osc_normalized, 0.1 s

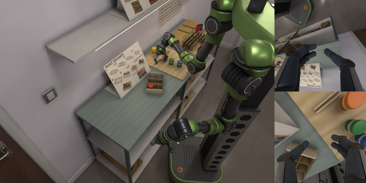R 372 -540 963, -5 -2 -100, -88 -47 5, 59, tips 0 -39 146, 12 37 147, -12 37 147. L 395 300 1076, 15 -35 -92, 86 50 -5, 20, tips 0 19 145, 12 -18 147, -12 -18 147. Base. Camera 458 840 2062, 6 -67 -74, -100 -7 -2

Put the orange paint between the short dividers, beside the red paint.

[-0.043, -0.150, 0.003, 0.005, 0.004, -0.033, 0.06, 0.000, 0.000, 0.000, 0.000, 0.000, 0.000, 0.000, 0.000, 0.000, 0.000, 0.000, 0.000, 0.000, 0.000, 0.000, 0.68, 0.000, 0.000, 0.000, 0.000, 0.000, 0.000, 0.000, 0.000, 0.000, 0.000, 0.000, 0.000]
